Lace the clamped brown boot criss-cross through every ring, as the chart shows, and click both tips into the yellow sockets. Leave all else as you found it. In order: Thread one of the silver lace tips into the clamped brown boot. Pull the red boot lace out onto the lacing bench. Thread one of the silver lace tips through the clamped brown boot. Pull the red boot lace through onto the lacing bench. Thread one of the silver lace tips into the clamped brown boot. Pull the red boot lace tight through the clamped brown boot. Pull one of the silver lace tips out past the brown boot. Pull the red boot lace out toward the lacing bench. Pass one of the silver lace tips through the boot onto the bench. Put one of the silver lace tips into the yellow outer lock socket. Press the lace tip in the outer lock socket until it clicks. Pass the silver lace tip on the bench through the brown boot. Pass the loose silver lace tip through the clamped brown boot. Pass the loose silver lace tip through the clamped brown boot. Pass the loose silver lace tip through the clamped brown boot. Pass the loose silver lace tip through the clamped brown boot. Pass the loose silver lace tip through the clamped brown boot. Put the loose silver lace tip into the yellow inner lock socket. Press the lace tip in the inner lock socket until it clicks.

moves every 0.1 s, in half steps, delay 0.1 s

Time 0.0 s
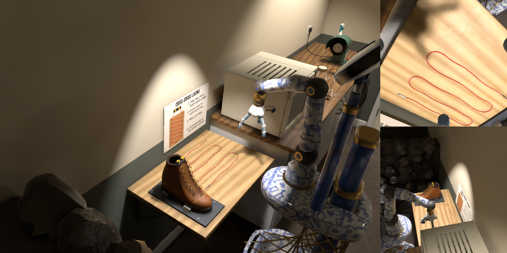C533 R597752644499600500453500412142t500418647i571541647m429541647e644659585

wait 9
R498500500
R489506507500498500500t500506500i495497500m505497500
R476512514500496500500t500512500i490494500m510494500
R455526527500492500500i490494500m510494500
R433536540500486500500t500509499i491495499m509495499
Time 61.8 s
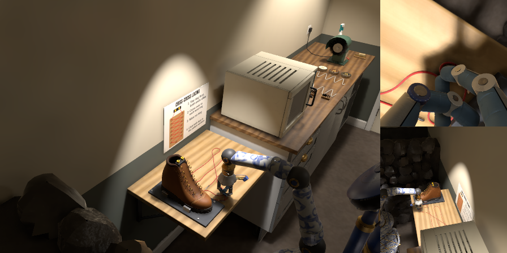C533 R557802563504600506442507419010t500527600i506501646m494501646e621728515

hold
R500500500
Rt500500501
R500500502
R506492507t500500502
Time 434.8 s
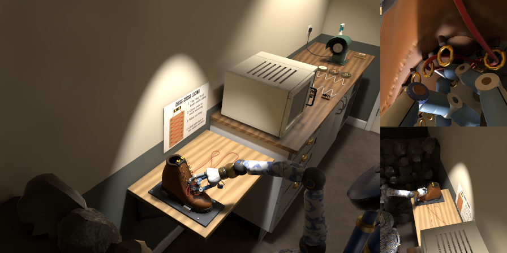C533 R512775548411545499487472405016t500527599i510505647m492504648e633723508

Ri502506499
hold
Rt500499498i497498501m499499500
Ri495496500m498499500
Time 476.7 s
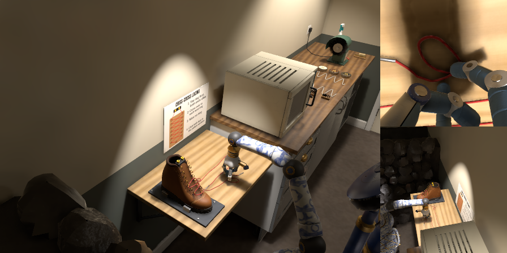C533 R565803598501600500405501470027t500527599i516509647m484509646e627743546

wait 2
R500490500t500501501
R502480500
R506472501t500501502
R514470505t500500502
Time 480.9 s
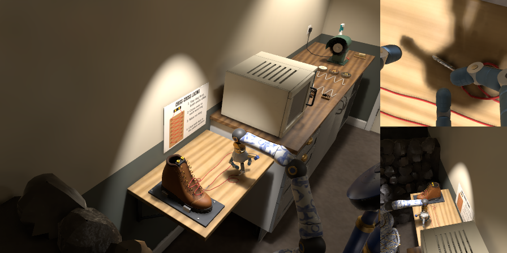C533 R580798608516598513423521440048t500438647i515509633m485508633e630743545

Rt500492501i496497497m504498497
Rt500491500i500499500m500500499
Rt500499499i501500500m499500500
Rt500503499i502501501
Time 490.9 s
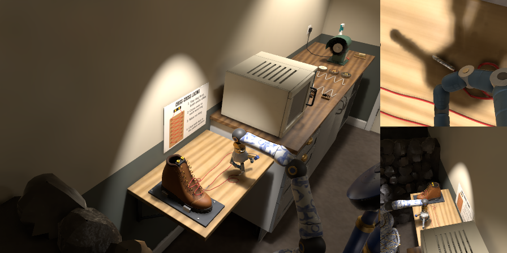C533 R580798608516598513423521440053t500412643i507503627m493501627e630743545

Rt500489493
Rt500490493
Rt500491493
Rt500493493
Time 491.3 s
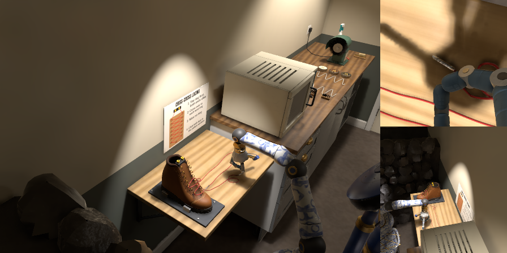C533 R580798608516598513423521440063t500397634i507503627m493501627e630743545

Rt500494494
R500500500
R500508500
R500516500
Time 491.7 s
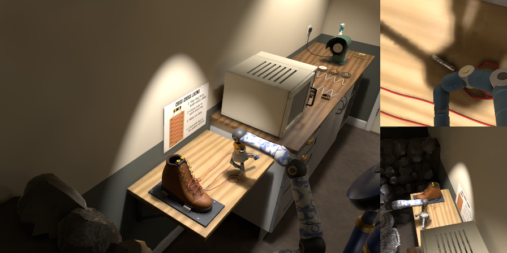C533 R580798608516598513423521440068t500389627i507503627m493501627e630743545

R500520500
R500518500
R500510500
hold
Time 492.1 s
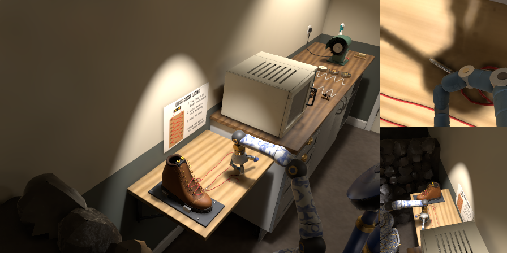C533 R580802608516598513423521440069t500388626i507503627m493501627e630743546

hold
Rt500520514i509507505m491508505
Rt500538520
Rt500539518i509506505m491507505
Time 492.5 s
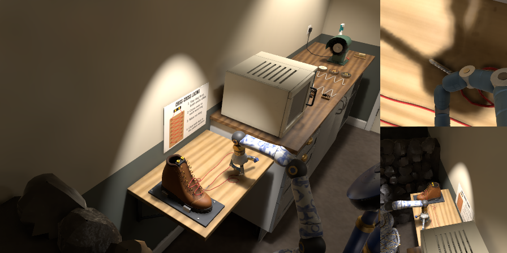C533 R580802608516598513423521440067t500397634i509505629m491504629e630743546

Rt500527508
Rt500514502
hold
Rt500505500
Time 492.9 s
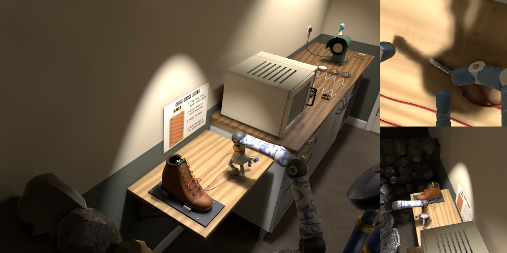C533 R580802608516598513423521440054t500432646i516509632m484509632e630743546

Rt500504500
Rt500504500
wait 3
Rt500499500
hold
Rt500490501i498499499m502499499
Rt500496502i494496496m506497496
Rt500494500i501500500m500501500
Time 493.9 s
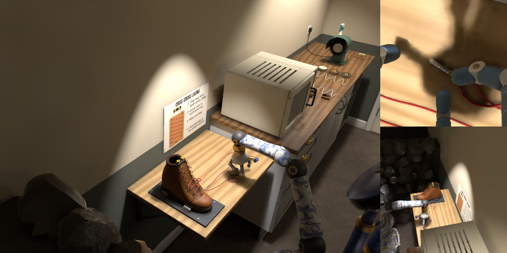C533 R580802608516598513423521440052t500435647i516509632m484509632e630743546

Rt500503499i502501501m498501501
hold
hold
hold
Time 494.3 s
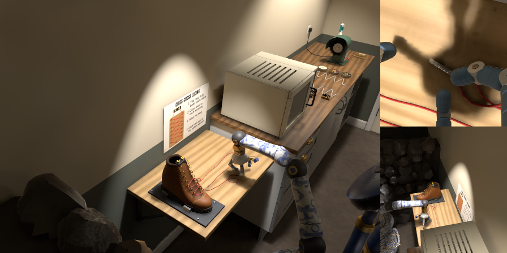C533 R580802608516598513423521440053t500434647i516509632m484509632e630743546

hold
Rt500501500
Rt500502500
hold
hold
Rt500501500
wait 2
Rt500496501i499499500m501500500
Rt500496502i494497497m506497497
Rt500504502i489494493m510494493
Rt500510502i488494492m512493492
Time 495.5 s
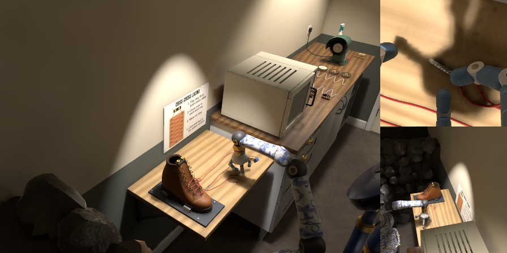C533 R580802608516598513423521440050t500433648i514508631m486508631e630743546

Ri492496494m508495494
Rt500506501i497498498m504498498
Rt500486498i509506506m491506506
Rt500490497
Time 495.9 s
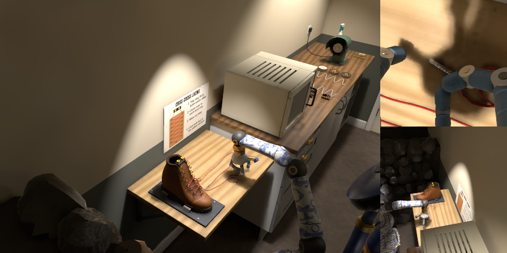C533 R580802608516598513423521440033t500443649i508503627m492503627e630743546

Rt500493497
Rt500500498i504503502
Rt500501500
hold
Rt500494502i496498498m504498498
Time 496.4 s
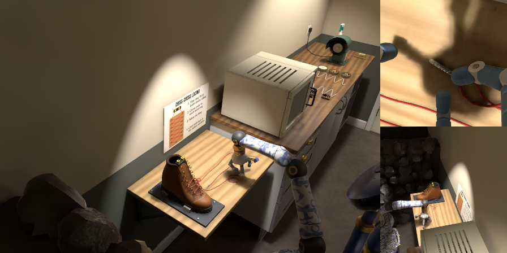C533 R580802608516598513423521440053t500434647i516509633m483509632e630743546

Rt500501503i491495495m509495495
Rt500508503i488493491m513493491
Rt500511502i491495493m510494493
Rt500509501i495497497m505497497
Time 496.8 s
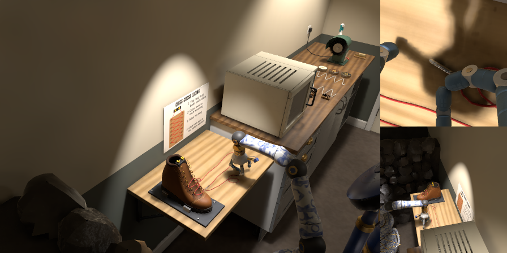C533 R580802608516598513423521440038t500437650i508504627m492504627e630743546

hold
Ri498500500
hold
Rt500501499
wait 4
R501488498500498500500
R501478498
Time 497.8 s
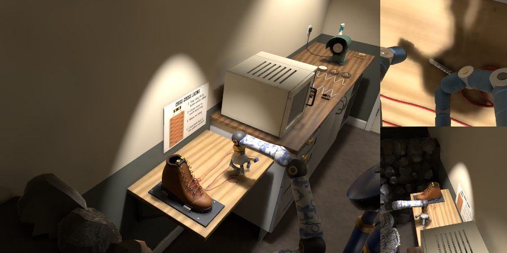C533 R580802608516598513423521440031t500444649i507503626m493503627e630743546

R501470498
R501472498
R501482498
hold
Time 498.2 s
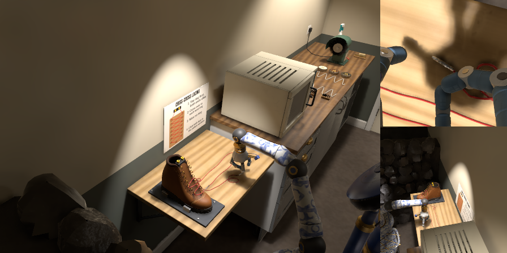C533 R580797607516598513423521439031t500444649i507503626m493503627e630742545

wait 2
Rt500499501m502500499
Rt500494501i508506511m492505510
Rt500485499i532520524m468519523
Rt500479497i560535520m441535519
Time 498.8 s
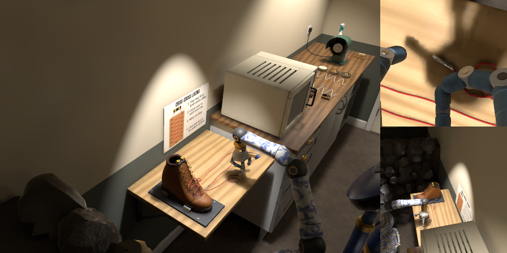C533 R580796607516598513423521439034t500442650i507503628m492504629e630742544

Rt500480497i552530512m446532511
Rt500488497i538522498m463522498
Rm483510496
hold
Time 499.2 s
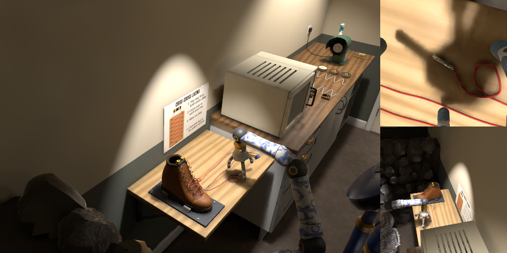C533 R580796607516598513423521439136t500420647i563536650m436537649e630742544

Rt500499500m497502499
Rt500504500i500500499m502499499
Rt500513500i494497499m507496500
Ri490494500m510494500
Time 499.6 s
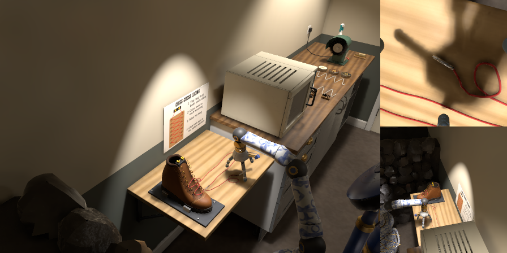C533 R580796607516598513423521439142t500420647i569540647m431540647e630742544

Rt500510500i490494500m510494500
Rt500506500i490494500m510494500
Rt500505500i490494500m510494500
Rt500505500i490494500m510494500
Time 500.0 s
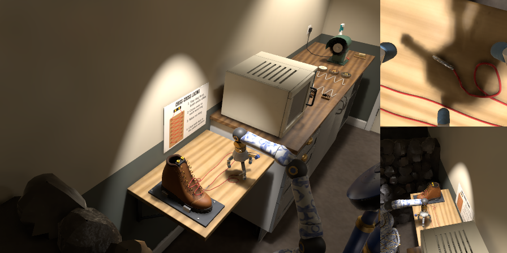C533 R580796607516598513423521439116t500434647i557533647m443533647e630742544

Rt500505500i490494500m510494500
Rt500506500i490494500m510494500
Rt500507500i490494500m510494500
Rt500508500i490494498m510494498
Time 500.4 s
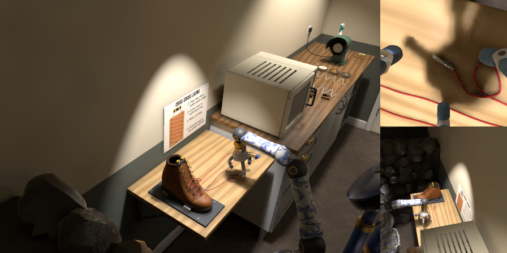C533 R580796607516598513423521439094t500440647i545526647m455526647e630742544

Rt500509500i490494494m510494494
Rt500509500i489494490m510494490
Rt500509500i489494488m511494488
Rt500511495i490495491m510494491
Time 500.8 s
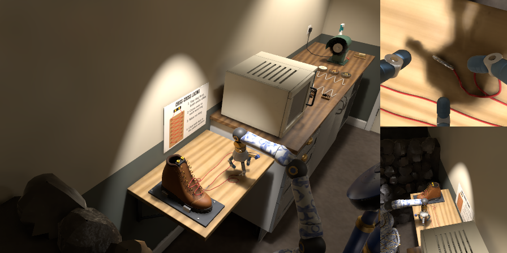C533 R580796607516598513423521439066t500451647i532518640m468518640e630742544

Rt500512491i491495495m510495495
Rt500512488i491495498m509495498
Rt500511490i490494499m510495499
Rt500509494i495497500m505497500
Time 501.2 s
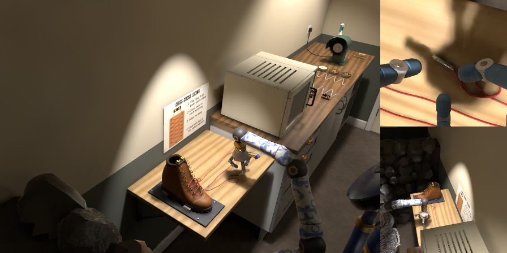C533 R580796607516598513423521439040t500466637i521512633m479512633e630742544

Rt500507497i496497500m504497500
Rt500506499i497498500m503498500
Rt500505500
Rt500505500
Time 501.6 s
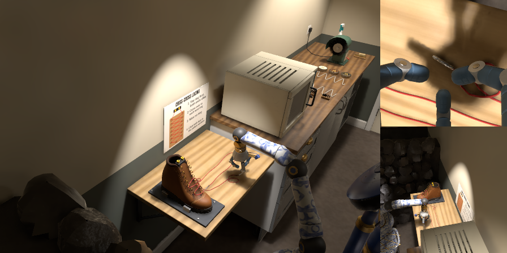C533 R580796607516598513423521439025t500475632i516509633m484509633e630742544

Rt500506500
Rt500505500
Rt500501500i499500500m501500500
Rt500502498i495498497m505497497
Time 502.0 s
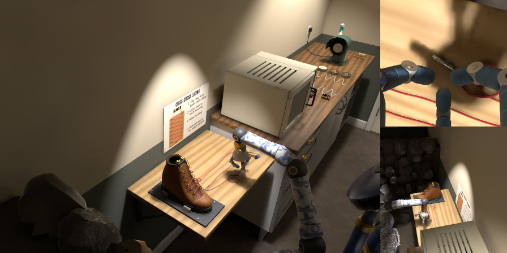C533 R580796607516598513423521439019t500481633i515508633m485508633e630742544

Rt500501500i499500500m501500500
Rt500504499i496498498m504498498
Rt500502501i503501501m497501501
hold
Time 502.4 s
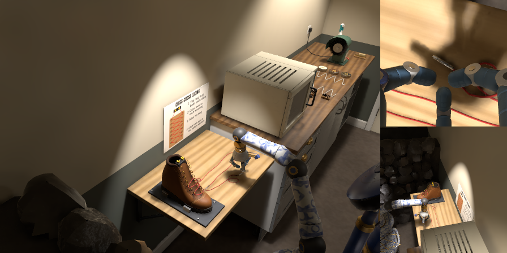C533 R580796607516598513423521439014t500483632i512507631m488507631e630742544

hold
hold
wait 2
Rt500489505
Rt500485508
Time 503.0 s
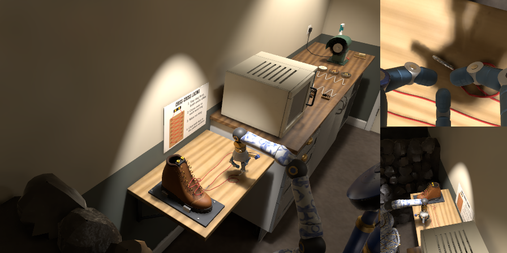C533 R580796607516598513423521439018t500483633i515508632m485508632e630742544

Rt500485507
Rt500484506
Rt500483505
Rt500483504
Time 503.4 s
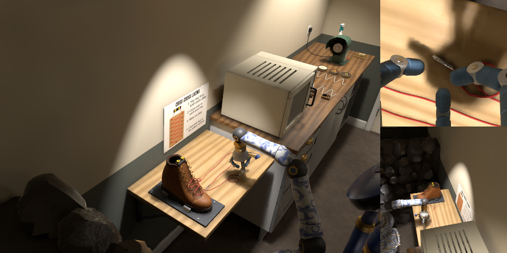C533 R580796607516598513423521439031t500464642i515508632m485508632e630742544

Rt500483502
Rt500482501
Rt500482500
Rt500482499
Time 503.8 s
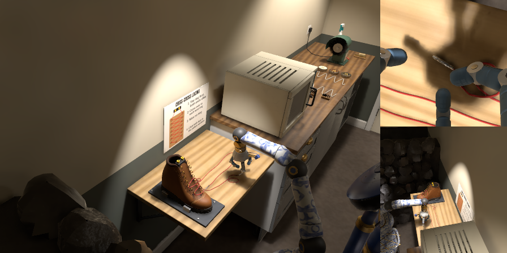C533 R580796607516598513423521439045t500442645i515508632m485508632e630742544

Rt500482497
Rt500482496
R500502500t500482495
R500512500t500482493
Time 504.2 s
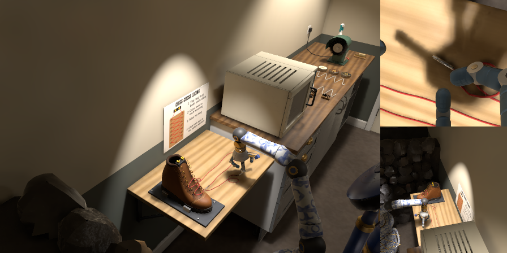C533 R580796607516598513423521439060t500420642i515508632m485508632e630742544

R500522500t500486494
R500528500t500490495
R500528500502502500500t500494497
R500518500t500495497
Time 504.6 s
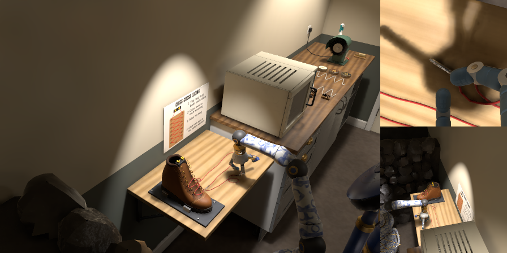C533 R580801607516598513423521439071t500403635i515508632m485508632e630742545

Rt500495497
Rt500495497
Rt500494497
R500502500t500494496
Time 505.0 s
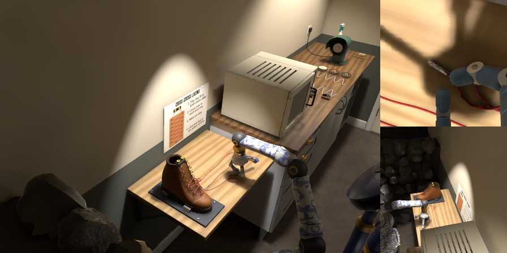C533 R580802607517598513423521440076t500397632i515508632m485508632e630742545

R500510500t500494496
R500520502498498500500t500495496
R500522502
R500520500
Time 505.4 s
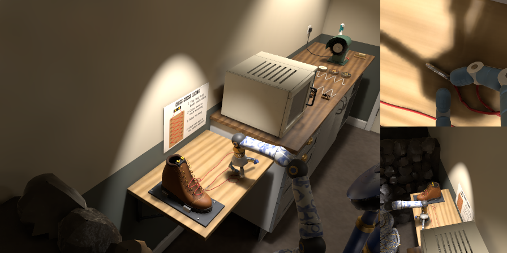C533 R580805608516598513423521439080t500390627i515508632m485508632e631742545

R500512500
hold
R500500500
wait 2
R500500500
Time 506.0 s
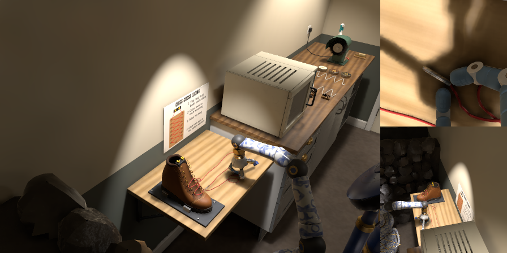C533 R580807607516598513423521439081t500389626i515508632m485508632e631743546

R500502500
R500504500
hold
R500502500
R500504500
hold
R500500500m500501501
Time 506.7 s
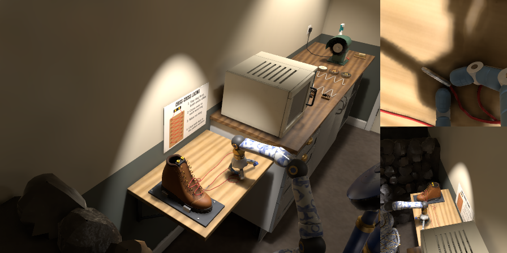C533 R580808607516598513423521439081t500389626i515508632m485508632e631743546

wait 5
R502502500t500515513i499500501m502500501
R504502501t500534520i496498500m504498500
hold
Ri496498500m504498500
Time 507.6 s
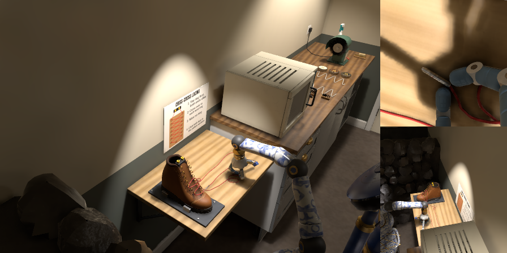C533 R580808607516598513423521439070t500402638i514508632m487507632e631743546

R500502500t500512502i496498501m504498501
Rt500512501
Ri496498501m504498501
Rt500505500i500501500m500501500
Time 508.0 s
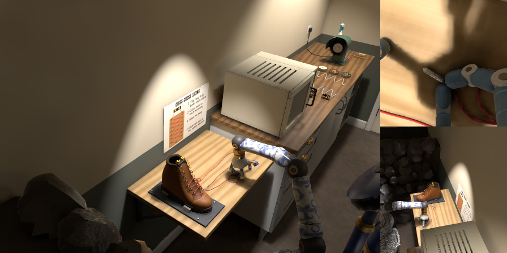C533 R581808607516598513423521439047t500427647i509505632m491505632e631743546

hold
Rt500498500
Rt500497500i500501500
Rt500494501i499499500m501500500
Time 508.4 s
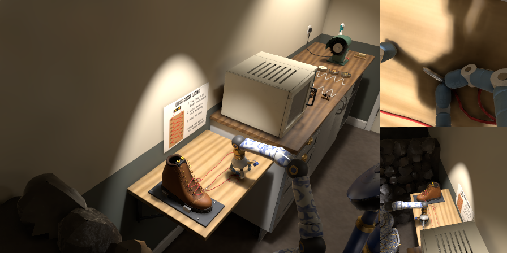C533 R581808607516598513423521439043t500432647i509505632m491505632e631743546

Rt500501502i495497497m505498497
Rt500509503i491495494m509495494
Rt500516502i488494491m512494491
hold
